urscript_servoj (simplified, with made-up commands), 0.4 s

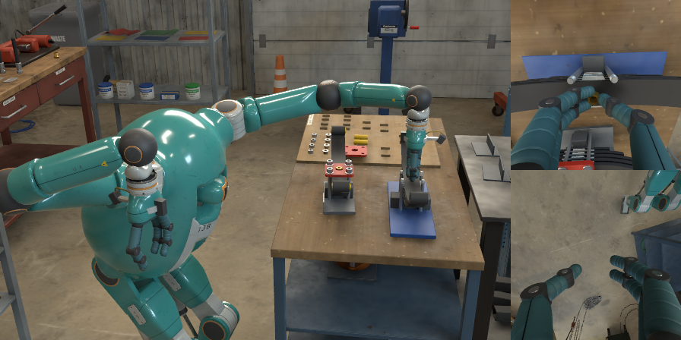R joints 115 136 -62 122 121 -108 -71, 267 -460 233, 0 0 -100, 0 100 0, 40, tips 0 -29 145, 12 28 146, -12 28 146. L joints 112 67 -71 62 -85 98 -59, 630 345 120, 0 0 -100, 18 -98 0, 6, tips 0 11 145, 12 -10 146, -12 -14 147. Torso joints 381. Base. Camera 917 -1311 886, -40 82 -41, 91 42 -4
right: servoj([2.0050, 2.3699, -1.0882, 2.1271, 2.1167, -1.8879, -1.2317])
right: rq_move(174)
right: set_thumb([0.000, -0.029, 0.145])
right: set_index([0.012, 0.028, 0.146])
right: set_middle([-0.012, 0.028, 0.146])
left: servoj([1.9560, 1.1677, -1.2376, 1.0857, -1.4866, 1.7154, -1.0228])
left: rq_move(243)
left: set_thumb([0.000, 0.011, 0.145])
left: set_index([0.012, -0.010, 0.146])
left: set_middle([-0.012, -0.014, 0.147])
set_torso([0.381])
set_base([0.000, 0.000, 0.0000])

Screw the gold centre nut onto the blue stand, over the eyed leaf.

right: servoj([2.0040, 2.3696, -1.0901, 2.1293, 2.1159, -1.8858, -1.2306])
right: rq_move(173)
right: set_middle([-0.012, 0.027, 0.146])
left: servoj([1.9452, 1.1822, -1.2278, 1.1080, -1.4871, 1.7138, -1.9126])
left: rq_move(255)
left: set_thumb([0.000, -0.001, 0.140])
left: set_index([0.012, -0.001, 0.142])
left: set_middle([-0.012, -0.006, 0.144])
set_base([0.000, 0.000, 0.0003])
